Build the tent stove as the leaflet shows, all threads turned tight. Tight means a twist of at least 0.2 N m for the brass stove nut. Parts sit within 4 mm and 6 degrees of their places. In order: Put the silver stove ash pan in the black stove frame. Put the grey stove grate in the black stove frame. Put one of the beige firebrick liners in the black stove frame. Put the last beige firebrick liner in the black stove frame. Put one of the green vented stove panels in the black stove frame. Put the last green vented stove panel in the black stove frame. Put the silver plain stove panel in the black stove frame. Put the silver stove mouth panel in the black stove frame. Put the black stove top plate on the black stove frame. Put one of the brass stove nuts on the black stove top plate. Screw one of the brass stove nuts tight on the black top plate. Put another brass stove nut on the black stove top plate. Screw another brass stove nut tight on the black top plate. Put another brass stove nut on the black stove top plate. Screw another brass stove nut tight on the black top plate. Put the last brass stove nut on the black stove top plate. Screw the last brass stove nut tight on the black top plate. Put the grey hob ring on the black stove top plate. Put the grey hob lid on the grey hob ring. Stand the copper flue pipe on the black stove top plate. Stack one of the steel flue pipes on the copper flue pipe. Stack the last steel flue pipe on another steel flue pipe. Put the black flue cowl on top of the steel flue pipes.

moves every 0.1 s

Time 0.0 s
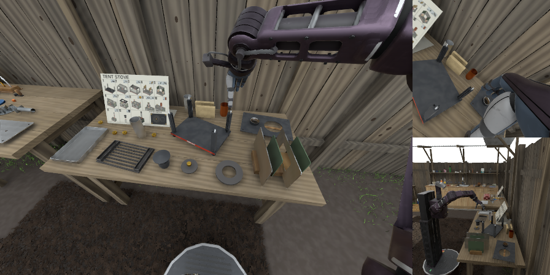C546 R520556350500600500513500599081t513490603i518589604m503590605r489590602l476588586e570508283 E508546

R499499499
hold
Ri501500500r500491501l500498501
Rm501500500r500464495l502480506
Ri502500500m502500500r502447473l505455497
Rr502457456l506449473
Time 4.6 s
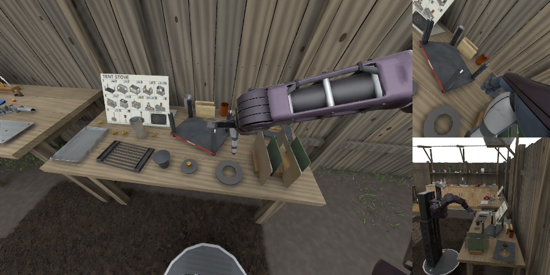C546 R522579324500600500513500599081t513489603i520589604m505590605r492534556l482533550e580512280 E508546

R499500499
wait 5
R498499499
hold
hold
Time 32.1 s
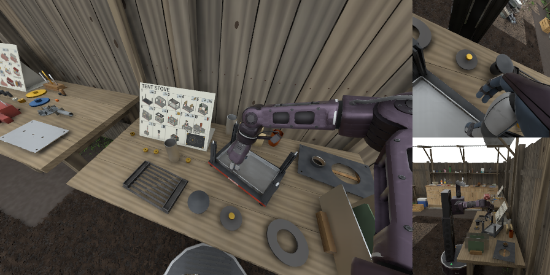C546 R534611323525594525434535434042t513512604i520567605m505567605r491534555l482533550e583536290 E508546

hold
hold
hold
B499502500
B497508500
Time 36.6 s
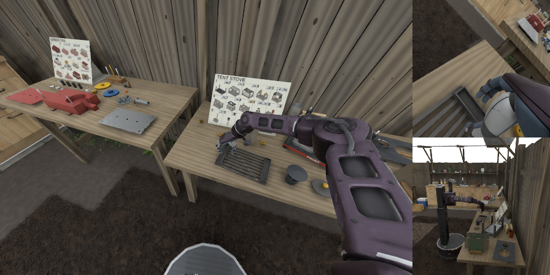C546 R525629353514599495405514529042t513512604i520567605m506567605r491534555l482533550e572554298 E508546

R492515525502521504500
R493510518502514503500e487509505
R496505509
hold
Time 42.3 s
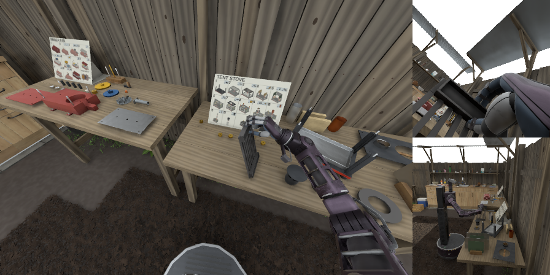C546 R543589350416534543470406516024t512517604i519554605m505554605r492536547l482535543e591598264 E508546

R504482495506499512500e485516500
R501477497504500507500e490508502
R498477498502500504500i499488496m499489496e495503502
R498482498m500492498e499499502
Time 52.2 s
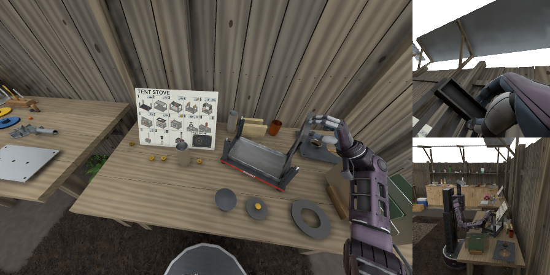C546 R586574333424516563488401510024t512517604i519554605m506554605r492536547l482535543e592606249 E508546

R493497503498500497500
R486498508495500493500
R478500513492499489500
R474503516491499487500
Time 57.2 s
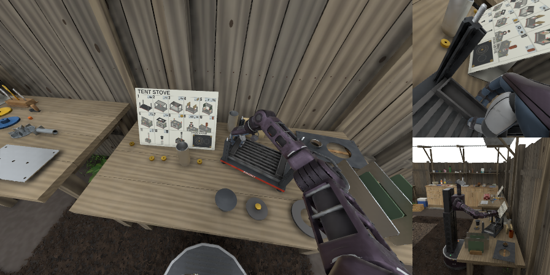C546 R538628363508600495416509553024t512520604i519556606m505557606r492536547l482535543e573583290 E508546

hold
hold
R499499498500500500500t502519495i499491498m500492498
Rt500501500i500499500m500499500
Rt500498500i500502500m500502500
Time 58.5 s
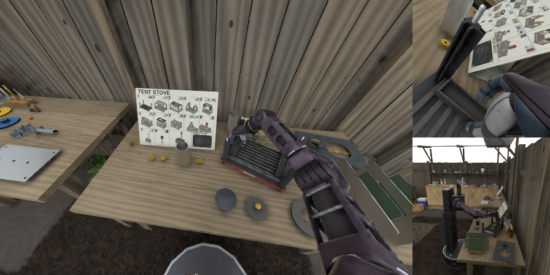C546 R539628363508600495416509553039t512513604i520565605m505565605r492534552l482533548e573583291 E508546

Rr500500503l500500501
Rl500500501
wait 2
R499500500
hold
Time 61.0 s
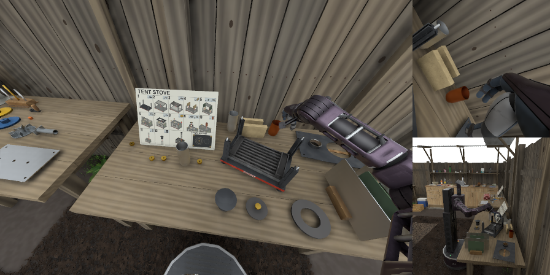C546 R589591359536592518501480598044t512511604i520567605m505568605r492534555l482533550e605564269 E508546

R568499502511532511500
R567508495507531514500e506501490
R564517488502530517500
R556526483497526520500
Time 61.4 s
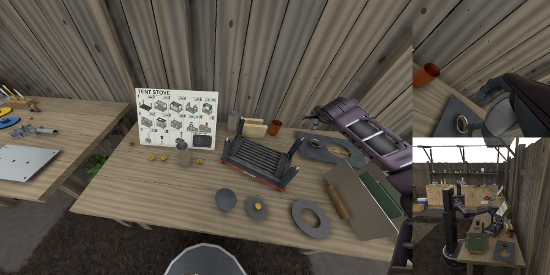C546 R612592359528595516539474588044t512511604i520567605m505568605r492534555l482533550e607565265 E508546

R546532481493522521500
R530529486492515519500
R515521493493508514500
R504510498495503508500
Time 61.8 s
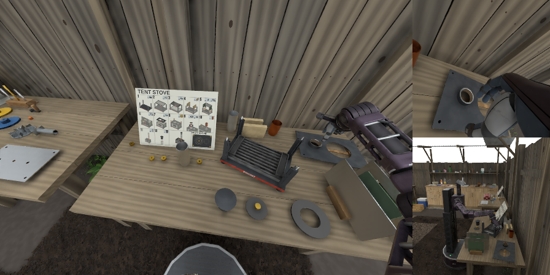C546 R628604352504600503566495575044t512511604i520567605m505568605r492534555l482533550e606567266 E508546

R500503499
hold
hold
B500499503
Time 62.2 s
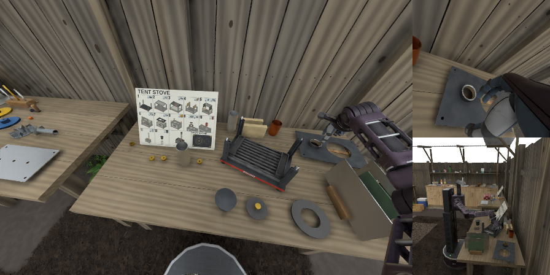C546 R628605352499600499567501574044t512511604i520567605m505568605r492534555l482533550e605567267 E508546

B500494512
B500488526
B501481541
B502475553
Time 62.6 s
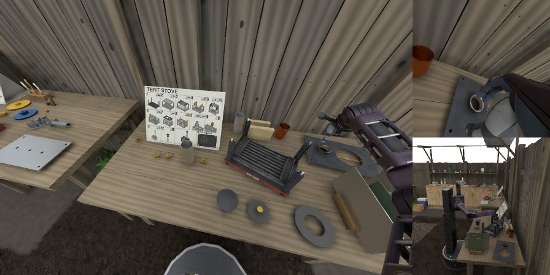C546 R629605352499600500567501574044t512511604i520567605m505568605r492534555l482533550e606567265 E508546

B502471562
B503468570
B503466575
R498499500 B503464577
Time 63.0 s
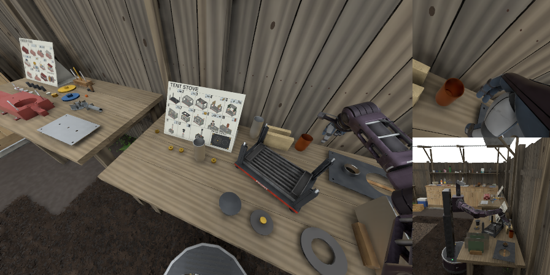C546 R628605352499600499567501574044t512511604i520567605m505568605r492534555l482533550e605567264 E508546

B503464577
B503466573
B502469567
B502473558
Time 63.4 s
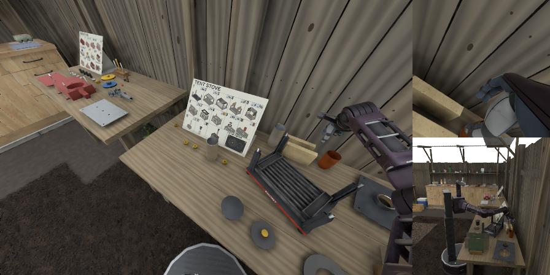C546 R628606352499600499567501574044t512511604i520567605m505568605r492534555l482533550e605567265 E508546

B502478548
B501484536
B500490523
hold
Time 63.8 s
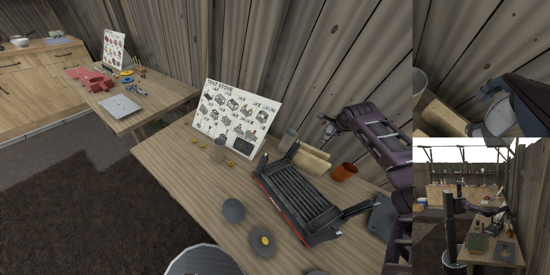C546 R628606352499600499567501574044t512511604i520567605m505568605r492534555l482533550e605567267 E508546

hold
hold
hold
hold
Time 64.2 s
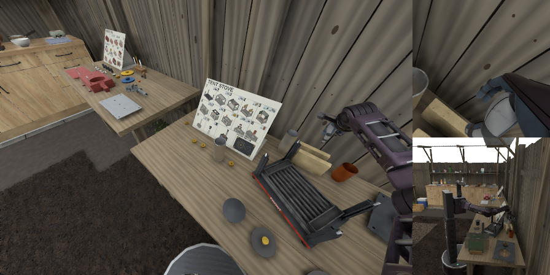C546 R628605352499600499567501574044t512511604i520567605m505568605r492534555l482533550e606567267 E508546

E497500
E479500
E448500
E417500
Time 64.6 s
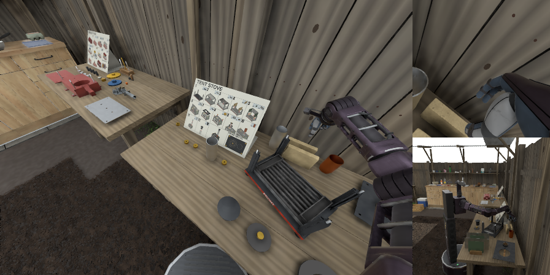C546 R613606366499600499558501582044t512511604i520567605m505568605r492534555l482533550e600567279 E501546

E401501
E406501
E432501
hold
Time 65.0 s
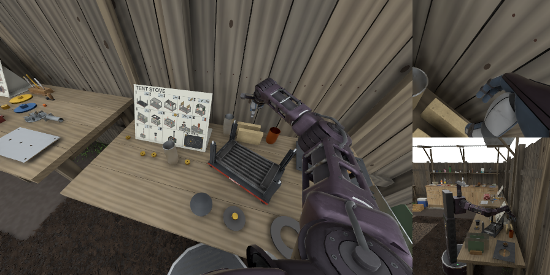C546 R556605397500600499525501597044t512511604i520567605m505568605r492534555l482533550e575567311 E480546

hold
hold
hold
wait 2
R499510498
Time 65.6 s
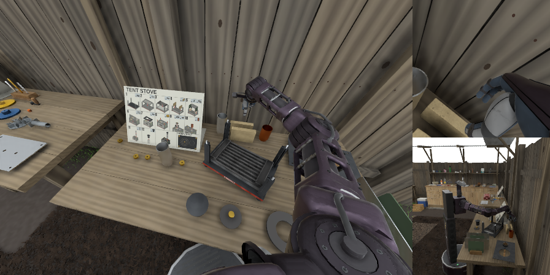C546 R551605399500600499522501598044t512511604i520567605m505568605r492534555l482533550e573566314 E478546

R498521497501500500500
R498526496
R498522497
R499512497
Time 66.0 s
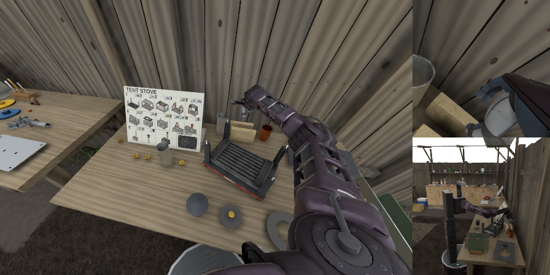C546 R550614398500600500522500598044t512511604i520567605m505568605r492534555l482533550e573570313 E478546

hold
hold
R500499499
hold
R499504499
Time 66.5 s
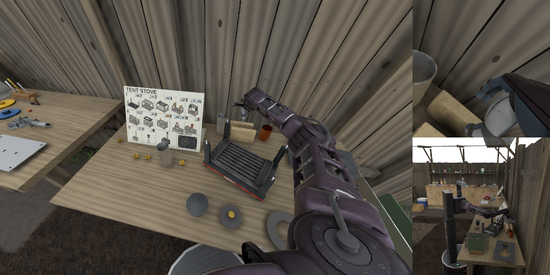C546 R550615398500600500522500598044t512511604i520567605m505568605r492534555l482533550e573571312 E478546

R499513499
R500522499
R500526499
R499525499
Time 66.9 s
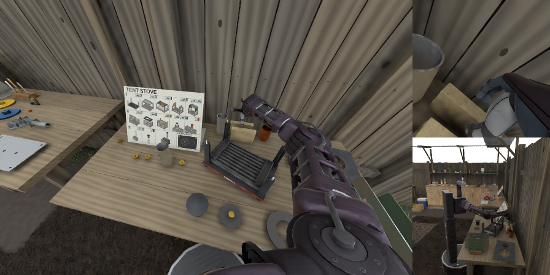C546 R550624398500600500522500598044t512511604i520567605m505568605r492534555l482533550e572574312 E478546

R499519499
R499511499
R500504499501500499500
hold
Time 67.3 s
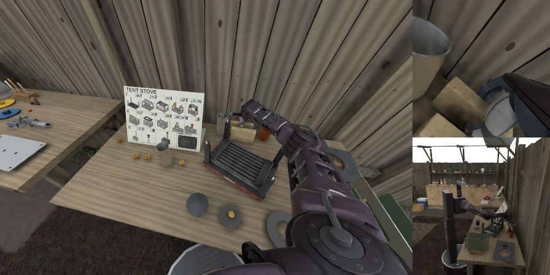C546 R550628398500600500522500598044t512511604i520567605m505568605r492534555l482533550e570576312 E478546

hold
hold
Rt500505500i500495500m500495500
hold
Rt500505500i500495500m500495500
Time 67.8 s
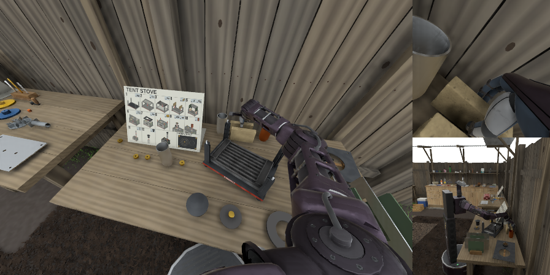C546 R550628398500600500522499598037t512514604i520564605m505564605r492534555l482533550e570576312 E478546

Rt500504500i500496500m500495500
Ri500496500m500495500
Rt500503500i500496500m500496500
Rt500503500i500496500m500496500
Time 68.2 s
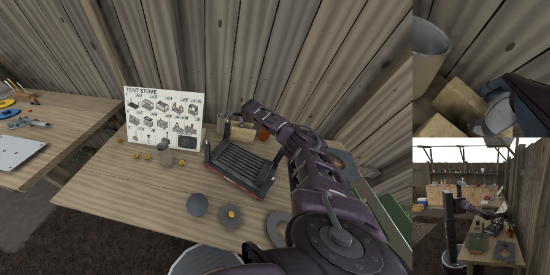C546 R550628398500600500522499598027t512518604i520558605m505558605r492534555l482533550e570576312 E478546

Rt500503500i500496500m500496500
Rt500503500i500496500m500496500
Rt500503500i500496500m500496500
Rt500503500i500496500m500495500
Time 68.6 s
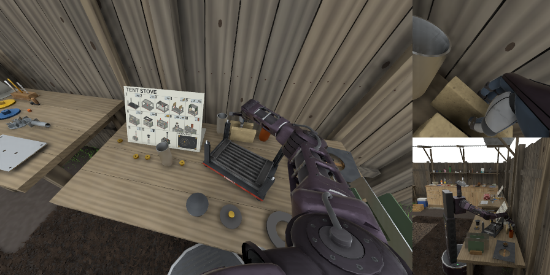C546 R550628398500600501522499598020t512521604i520554605m505554605r492534555l482533550e570576312 E478546

Rt500499500i499500500m501500500
Rt501507499i499498499m500498499
Rt501514496i499495498m500495497r500500498l500500498
Rt502518494i499492497m499492496
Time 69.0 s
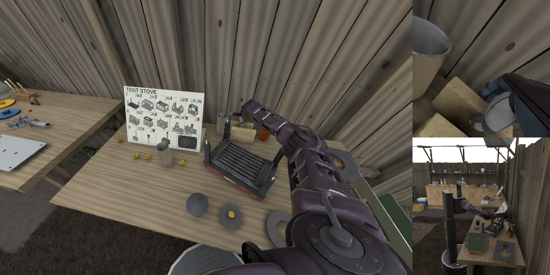C546 R550628398500600500522499598018t513523604i520554605m505554605r492534554l482533549e570576312 E478546

Rt502516495i499491497r500500497l500500498
Rt501516495m500491496l500500498
Ri499491498m500491497r500500498
Rr500500498l500500498
Rr500500498
hold
R500497499t502517495r500500498l500501498
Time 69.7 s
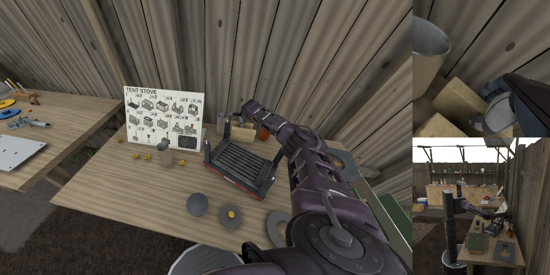C546 R550628398500600501522499598017t513523604i520553605m505553605r492534550l482533545e570576312 E478546

R500490499
R500480499501500501500
R502468498507500502500t501517495r499501499l500501499
R507457496512500502500
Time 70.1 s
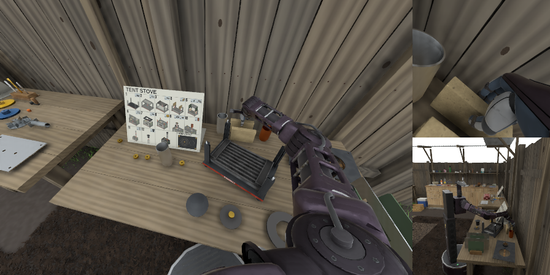C546 R551623398499600503522497598017t513523604i520553605m505553605r492534548l482534544e573574311 E478546

R516447495517500502500e535482482
R523438496518500503500e537478478
R529434496517500503500r500501499e534477478
R531433495515500503500e529477480
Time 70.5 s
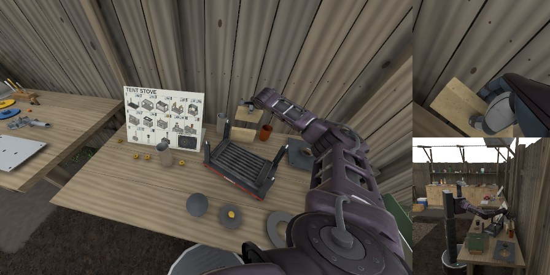C546 R559601398496597525522476595017t512523604i520553605m505553605r491535548l482535543e586567303 E478546

R530434491512499503500
R526436483509497502500
R516443468507492498500
R504456453506486494500
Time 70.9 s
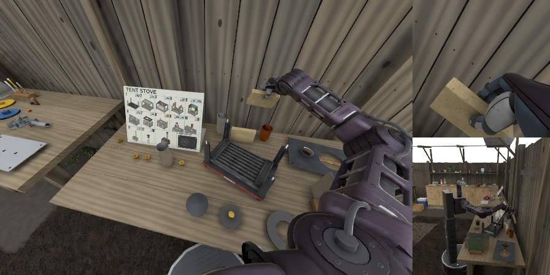C546 R569577392493592538519464591017t512523604i520553605m505553605r491535547l482535543e597558294 E478546

R490472441505480491500
R478487435504476489500
R468499434502473488500
R461504437501470487500
